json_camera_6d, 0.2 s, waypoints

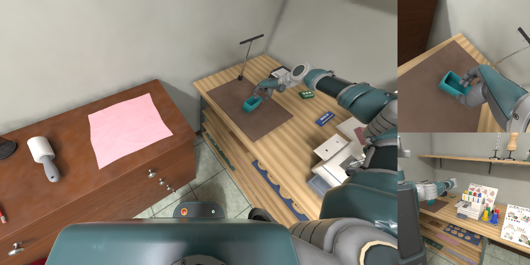R 330 -185 715, 0 52 86, -63 -66 40, 23, tips 15 27 124, 24 66 125, 6 66 125, -10 40 66, -21 39 60. Base. Head 0 59. Camera 619, 0 -52 -86
{"arm": {"position": [0.330, -0.185, 0.715], "rotation": [-0.773, 0.543, -0.327, -0.634, -0.663, 0.399], "gripper": 0.023, "thumb": [0.015, 0.027, 0.124], "index": [0.024, 0.066, 0.125], "middle": [0.006, 0.066, 0.125], "ring": [-0.010, 0.040, 0.066], "little": [-0.021, 0.039, 0.060]}, "base": [0.000, 0.000, 0.000], "head": [-0.001, 1.027]}

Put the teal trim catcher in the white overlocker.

{"arm": {"position": [0.328, -0.166, 0.749], "rotation": [-0.773, 0.543, -0.327, -0.634, -0.663, 0.399], "gripper": 0.004, "thumb": [0.015, 0.037, 0.124], "index": [0.024, 0.056, 0.125], "middle": [0.006, 0.055, 0.125], "ring": [-0.010, 0.040, 0.066], "little": [-0.021, 0.039, 0.060]}, "base": [0.000, 0.000, 0.000], "head": [0.005, 1.027]}
